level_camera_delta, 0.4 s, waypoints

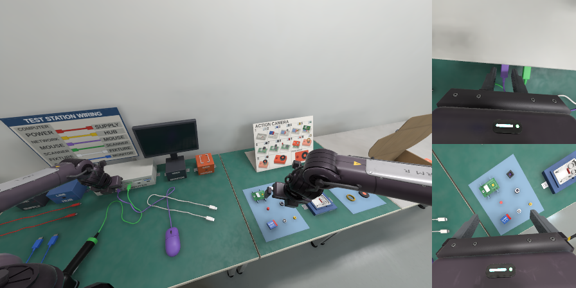R 263 530 308, 8 94 34, 98 0 -22, 110. L -512 658 433, -8 94 33, 97 -1 25, 32. Base. Camera 708, 0 63 77, 100 0 0

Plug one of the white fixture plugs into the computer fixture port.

L548449470500522500500 B500500500
